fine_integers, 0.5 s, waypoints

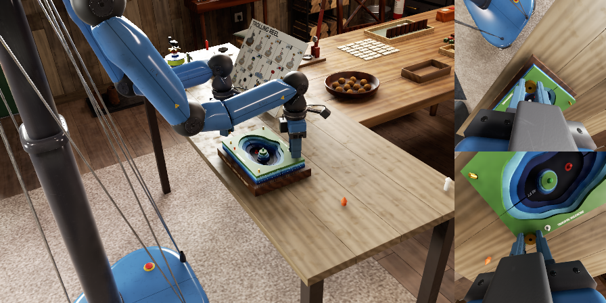R 553 -246 84, 0 0 -100, 38 93 0, 25. L 410 -61 115, 0 0 -100, 87 50 0, 23. Base. Camera -68 -1200 830, 32 78 -54, 90 -43 -8
55258,-24569,8378,6037,30812,16,2456,41013,-6095,11478,15711,27194,27,2319,0,0,0

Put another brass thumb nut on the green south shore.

55279,-24555,8248,6030,30814,18,28,41075,-6198,11135,15697,27199,20,32,15,-10,-6
